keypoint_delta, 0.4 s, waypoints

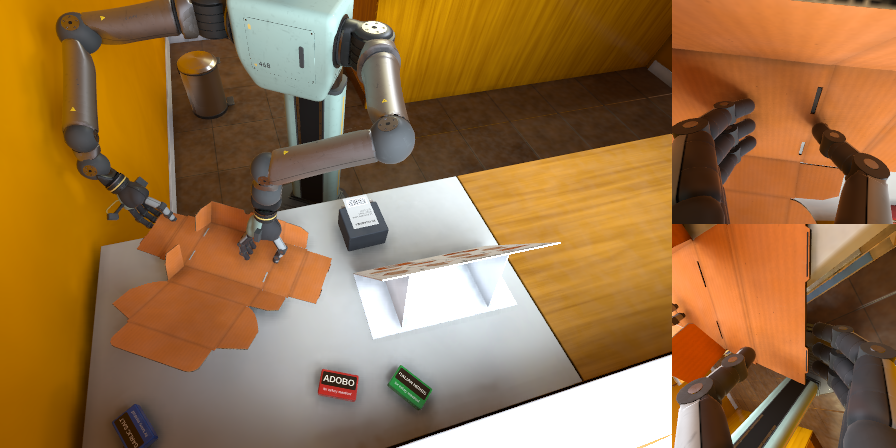R -493 925 641, 57 80 -18, -77 60 23, 60, tips 0 -40 144, 23 38 146, 0 38 146, -23 38 146. L -175 909 515, -14 97 -22, 95 7 -29, 60, tips 0 40 145, 23 -38 146, 0 -38 146, -23 -38 147. Base. Camera 1713, 3 82 57, 100 -4 0

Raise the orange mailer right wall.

R512502496507483497522488492t500500500i500500500m500500500r500500500 L499514502509498496500501498t500503501i500488502m500499501r500500500 B500500500
